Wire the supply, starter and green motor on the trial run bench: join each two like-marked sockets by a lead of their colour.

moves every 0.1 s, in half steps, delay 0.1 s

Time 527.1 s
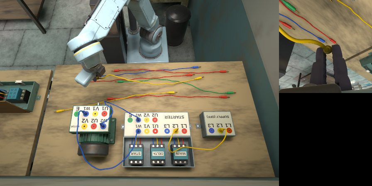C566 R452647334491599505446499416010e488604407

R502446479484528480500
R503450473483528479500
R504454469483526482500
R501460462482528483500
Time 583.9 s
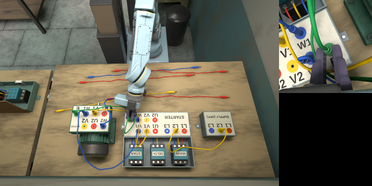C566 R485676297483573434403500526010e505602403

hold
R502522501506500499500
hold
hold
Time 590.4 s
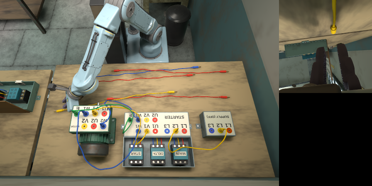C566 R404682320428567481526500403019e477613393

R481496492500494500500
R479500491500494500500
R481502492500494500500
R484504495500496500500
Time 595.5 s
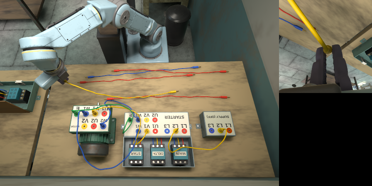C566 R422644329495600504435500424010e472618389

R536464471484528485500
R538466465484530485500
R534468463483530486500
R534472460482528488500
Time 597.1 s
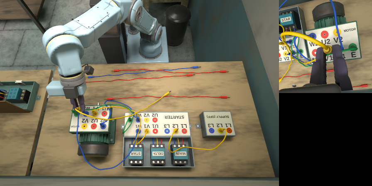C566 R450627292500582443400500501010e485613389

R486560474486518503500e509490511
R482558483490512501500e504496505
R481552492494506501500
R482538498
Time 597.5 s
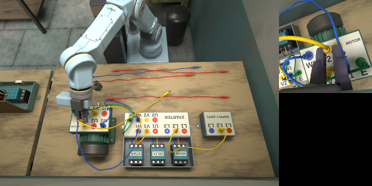C566 R448639285490575435401500515010e487611392

R486526500
R490514501
R494508501
hold
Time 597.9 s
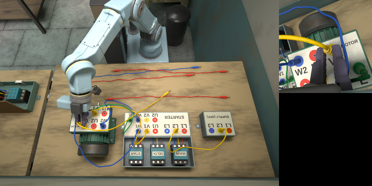C566 R445646285489575434401500516010e486611392

R500500500
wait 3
R500502500
R500504500
R500508500
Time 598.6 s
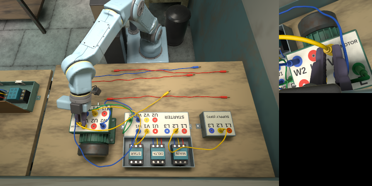C566 R445646285489575434401500516010e486611392

R500510500
R500512500
R500512500
R500510500
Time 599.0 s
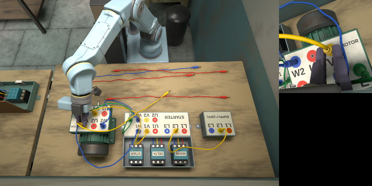C566 R445648285489575434401500516010e486611392

R500508500
hold
hold
R498512499
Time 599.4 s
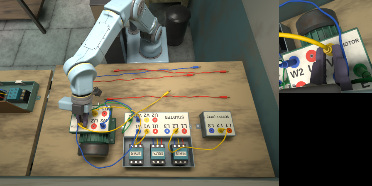C566 R445649285489574434401499516010e486611392

R498516499
R500524500
R500528500
R500530500
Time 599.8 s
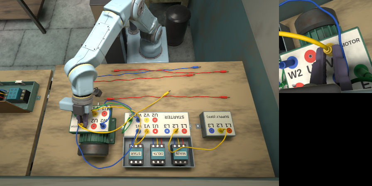C566 R445650285489574434401499516010e486611392

R499532497
R499528497
hold
hold
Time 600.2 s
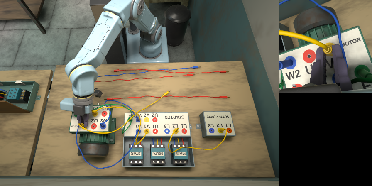C566 R444652285489574433401499516010e486611392

R499518497
R499512497
R501504498
R501500498501502498500
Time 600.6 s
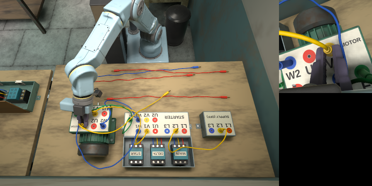C566 R444652285489575434401499516010e486611392

R501498498
hold
hold
R501498498497500501510
R501498498497500501507
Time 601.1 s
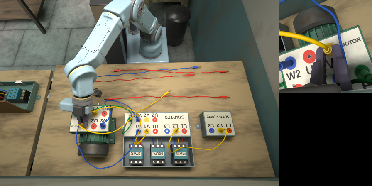C566 R444652285489575435401500516010e486611391

hold
hold
R497502501
R499500502
R500492507
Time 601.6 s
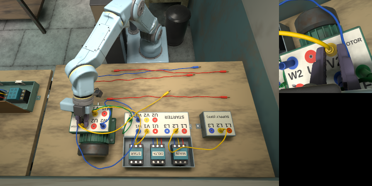C566 R445651285489575434401500516017e486611392

R503482514
R508472524501502498500
R516462534504502498500
R525458545510504499500
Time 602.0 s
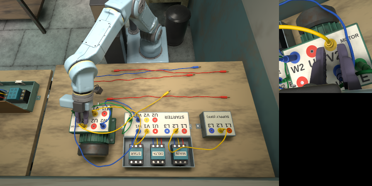C566 R446647288489575435401500517017e488609394

R537464553517508497500
R550476552523512494500
R562490548529516493500
R571500544532516492500
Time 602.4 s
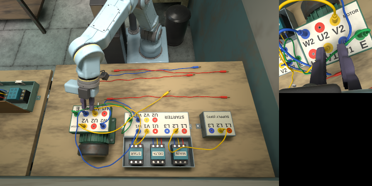C566 R453640299487582445403500523017e494605401

R573510538533516490500
R573518534531516489500
R577522532532516488500
R578524530532516488500
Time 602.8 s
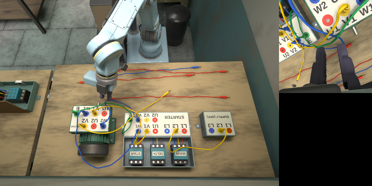C566 R469641308488593467406500535017e501604402

R579530526533516486500
R577532524530516484500
R577534524530518484500e508508481
R574536525530516484500e506508480
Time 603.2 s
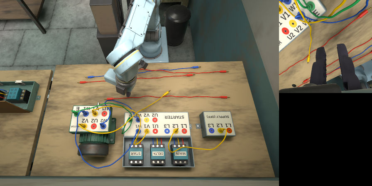C566 R486647314495599490411500546017e506605399

R571540523529516481500
R571544523528516480500
R568546523528516480500
R564550523528516480500
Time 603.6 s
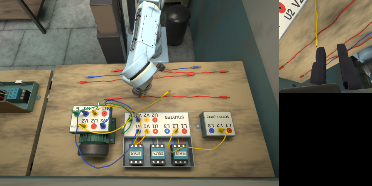C566 R502655320508599512418500557017e508606395

R562554522526516479500
R558556521524516478500
R550558519525516476500
R542558516525516476500
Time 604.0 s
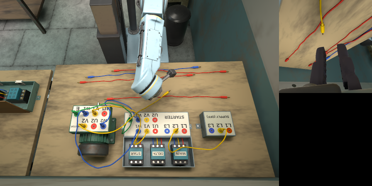C566 R515667325526592529426500567017e509608391

R534554513523516477500
R527544510520516477500
R519536508516514479500
R513526506513510484500
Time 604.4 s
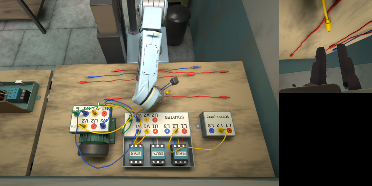C566 R523678328545580540434500575017e508612385

R508514503508506491500
R504508501
hold
hold
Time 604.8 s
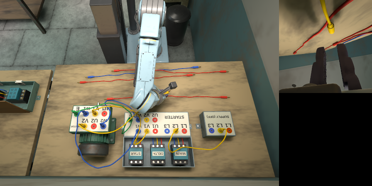C566 R525682329553573542438500579017e507614382

hold
R502508504502500497503
R507518512504502493500
R511526517505502492500
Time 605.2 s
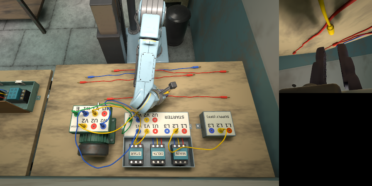C566 R526684329555572543439500579020e507614382

R512530518505502492500
R508530513
R504524505502500497500
R502518501501500498500
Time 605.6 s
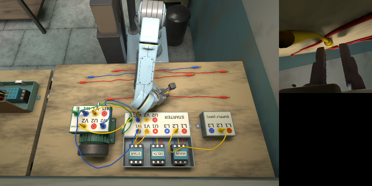C566 R528690333559568544440500580020e507615380

R500512500
hold
hold
R500506500501500503480
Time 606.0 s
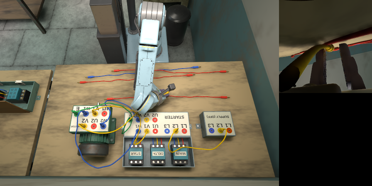C566 R528691332560567544440501580020e507615379

hold
hold
hold
hold
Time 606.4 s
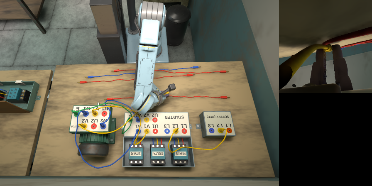C566 R528691332559567545440500580010e507615379

hold
hold
hold
R500500500498498503500
R498492499496494507500
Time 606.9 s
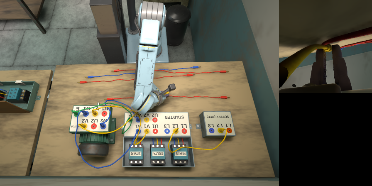C566 R528691332559567545440500580010e507615379

R497474498490490512500
R498454496486486517500
R497440493482484520500
R497434491481482521500
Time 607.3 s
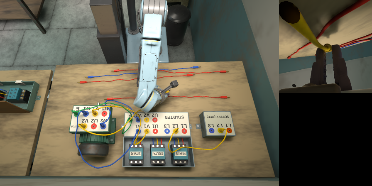C566 R528685332550575543434500575010e509613383

R495428489480480520500
R493428486477480521500
R492426483477480521500
R493428481478480519500
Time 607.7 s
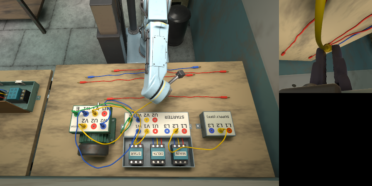C566 R526670329531588536424500565010e512608391

R489430476476480518500
R487432472475480517500
R485434468473480516500
R485438464473480516500e498498503
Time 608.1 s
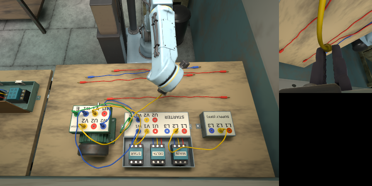C566 R524654324514596523415500553010e514606394

R481440459471480515500
R478446454472480513500
R474454449472480513500
R470464444471480512500
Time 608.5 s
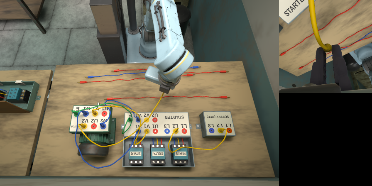C566 R520641316501600503408500539010e514606394

R462480444470480509500
R459498446470480509500
R458520451470480506500
R458536458470480506500
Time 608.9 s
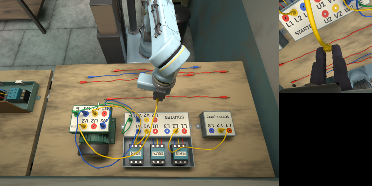C566 R512637303495598481403499524010e512607392

R463552469469482504500
R474560481470482502500
R482564495470482502500
R489570502470480502500
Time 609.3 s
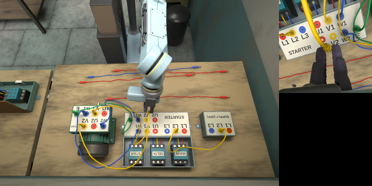C566 R505646296496591458400500510010e509604399

R495566508471482500500
R500564512472484499500
R500556512478486500500
R500548507486490500500
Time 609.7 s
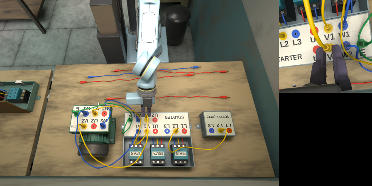C566 R503661297503579439400500496010e506601407

R501538503491494499500
R499526504
R499516502
R502510501
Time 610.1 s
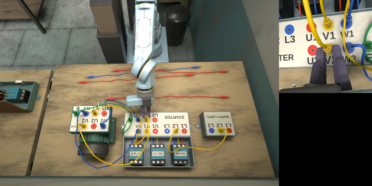C566 R503669298506575434400500490010e504601408

hold
hold
hold
hold
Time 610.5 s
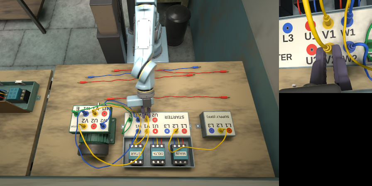C566 R503670298506575434400500490010e504601407

hold
hold
hold
hold
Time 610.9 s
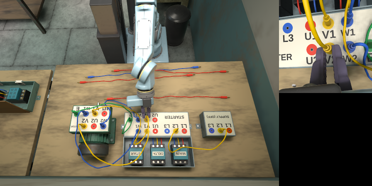C566 R503670298506575434400500490010e504601407

hold
R500502500
R500504500
R500508500
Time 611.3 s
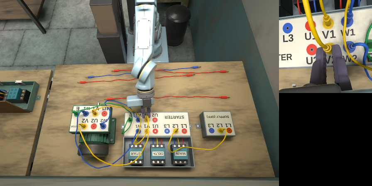C566 R503670298506575434400500490010e504601407

R501510498
R501510498
R500510500
R499510502
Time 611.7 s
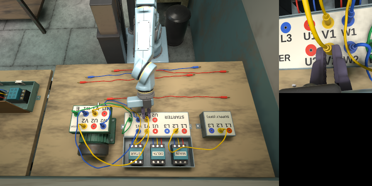C566 R503672298506575434400500491010e504601406

R500508500
hold
hold
R500508500
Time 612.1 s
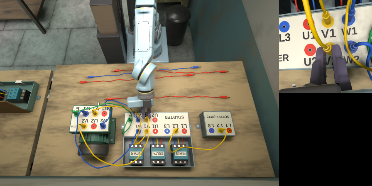C566 R503673298506574433400500490010e504601406

R500514500
R500522500
R500524500
R500528500
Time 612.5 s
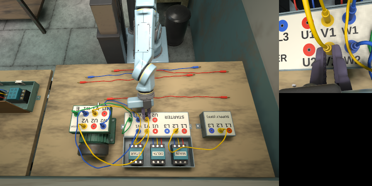C566 R503675298506574433400499490010e503602406

R500522500
R500522500
hold
R500522500506500499500
hold
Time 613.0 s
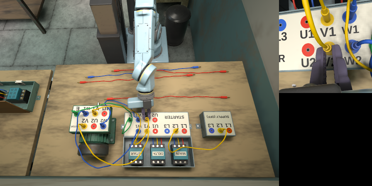C566 R503676298506573432400499491010e503602405

hold
R500516500
R500510500
R500502500
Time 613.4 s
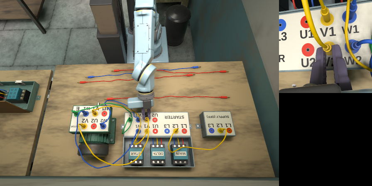C566 R503676298506573432400500491010e503602405

R500498500
R500496500
hold
hold
R500496500500500500510
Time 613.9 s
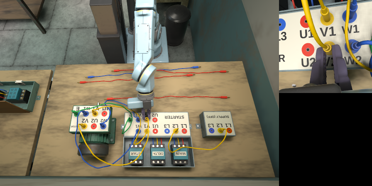C566 R503676298506575434400500491010e503602405

R500496500500500500507
hold
hold
hold
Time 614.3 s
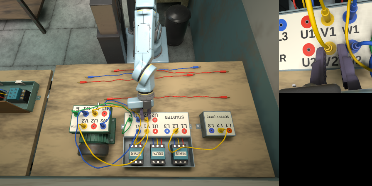C566 R503675298506575434400500490017e503602405

R499498502
R501492506
R501482513
R502470523500498500500
R497462534502496501500
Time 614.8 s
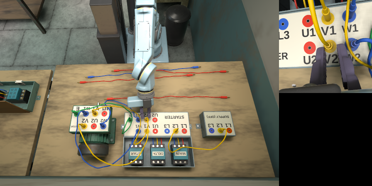C566 R503674299506575434400500491017e504601407

R494462539509492501500
R490466541515486503500
R485472538519482503500
R484478535524478504500
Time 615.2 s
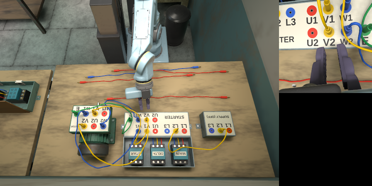C566 R502666308509579439401500484017e505599416

R482488531526474505500
R477492531526474508500
R474496528525474509500
R474498526524476511500
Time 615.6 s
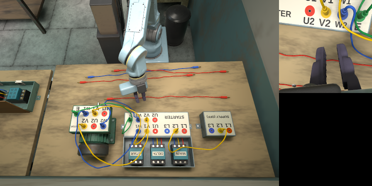C566 R498662315515589457406500467017e503599416

R472502525524476511500e480508482
R472506525524474511500
R469506525523474513500
R471506522523474515500
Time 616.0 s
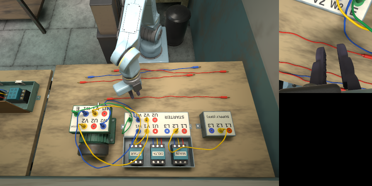C566 R492662321514596476414500449017e499600412

R470508521522476517500
R471512519521476516500
R471512519520474518500
R469512518518474519500
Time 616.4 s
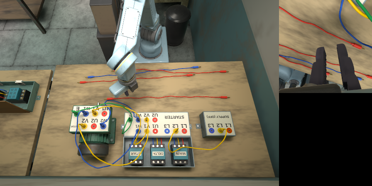C566 R485664325505600494425500433017e498602408

R469512518518476519500
R467514517518476519500
R470516514516474520500
R470516514515474522500
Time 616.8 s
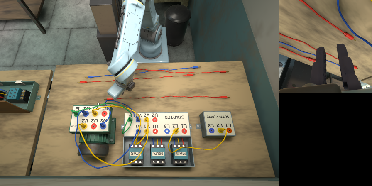C566 R478667329491599508440500420017e497603405

R470518514513474523500
R472518510511476524500
R473520508511476524500
R471520507511474524500
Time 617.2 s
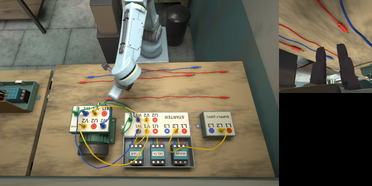C566 R471670332472595513456500410017e498603403

R475522505510474525500
R479520503508474524500
R480520501507474526500
R483520501505476525500
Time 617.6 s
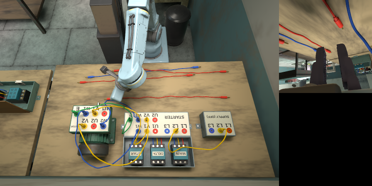C566 R466675333452587513475500403017e499603403

R487518498504476527500
R488516497502476526500
R491516496502476523500e500500500
R492516495501480520500
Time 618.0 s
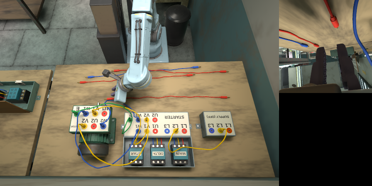C566 R462679333435575505493500400017e502603403

R492514495500486514500
R495510497499492509500
R497506501499496504500
R501502498
